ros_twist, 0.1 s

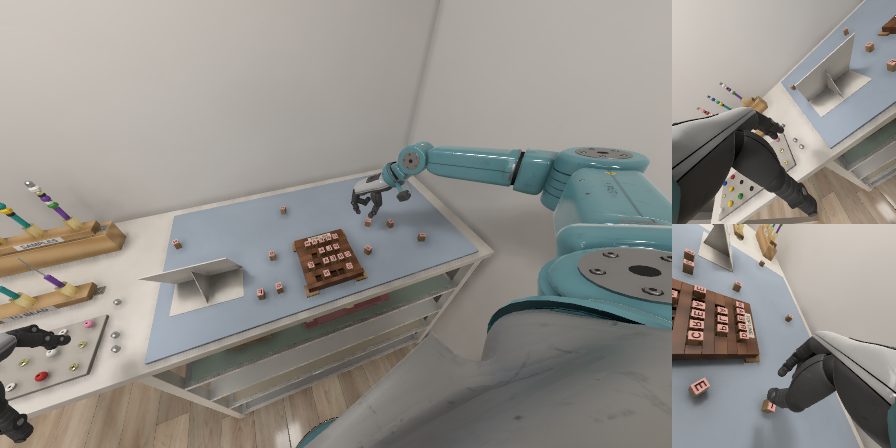R 496 -410 90, 0 0 -100, 87 50 0, 12, tips 15 28 124, 15 66 126, 6 44 74. L 427 256 161, 0 0 -100, -98 20 0, 96, tips 15 12 123, 21 -106 124, 4 -106 125. Base. Head -35 45. Camera 126 -47 551, 58 -41 -71, -57 -82 0

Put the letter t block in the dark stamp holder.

right_twist: {linear: {x: 0.038, y: -0.090, z: -0.032}, angular: {x: 0.00, y: 0.00, z: 0.49}}
right_gripper: {position: 0.012}
right_thumb: {thumb_x: 0.000, thumb_y: 0.000, thumb_z: 0.000}
right_index: {index_x: 0.000, index_y: 0.000, index_z: 0.000}
right_middle: {middle_x: 0.000, middle_y: 0.000, middle_z: 0.000}
left_twist: {linear: {x: 0.000, y: 0.000, z: 0.000}, angular: {x: 0.00, y: 0.00, z: 0.00}}
left_gripper: {position: 0.096}
left_thumb: {thumb_x: 0.000, thumb_y: 0.000, thumb_z: 0.000}
left_index: {index_x: 0.000, index_y: 0.000, index_z: 0.000}
left_middle: {middle_x: 0.000, middle_y: 0.000, middle_z: 0.000}
cmd_vel: {linear: {x: 0.000, y: 0.000}, angular: {z: 0.00}}
head: {pan: 0.00, tilt: 0.00}
